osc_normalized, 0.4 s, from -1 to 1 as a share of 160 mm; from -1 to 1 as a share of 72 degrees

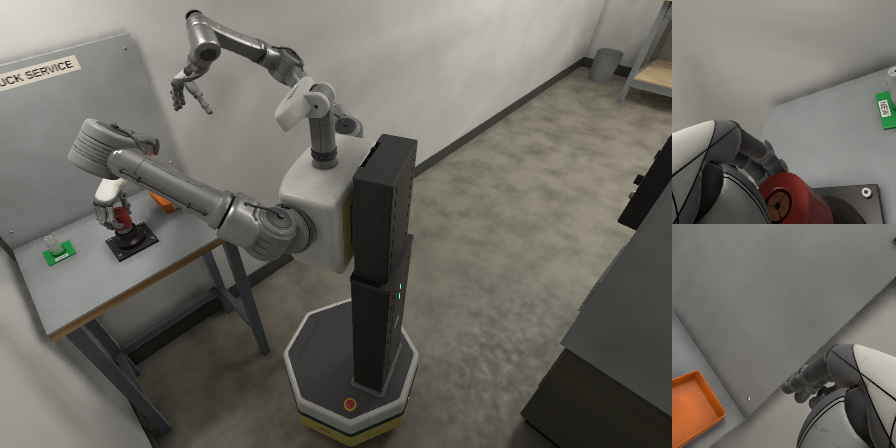R 594 -130 1190, 0 0 -100, 100 0 0, 104, tips 9 -10 133, 25 112 135, 7 113 135, -11 113 131. L 659 224 988, 1 -1 -100, 14 -99 1, 49, tips 13 -18 134, 26 -83 135, 7 -83 135, -11 -77 131. Base. Camera -335 735 1751, 33 -65 -68, -91 -41 -4

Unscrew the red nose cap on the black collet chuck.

[0.000, 0.000, 0.000, 0.000, 0.000, 0.000, -1.00, 0.000, 0.000, 0.000, 0.000, 0.000, 0.000, 0.000, 0.000, 0.000, 0.000, 0.000, 0.000, 0.000, -0.011, 0.002, 0.003, -0.001, 0.249, 0.35, 0.000, 0.000, 0.000, 0.000, 0.000, 0.000, 0.000, 0.000, 0.000, 0.000, 0.000, 0.000, 0.000, 0.000, 0.000]
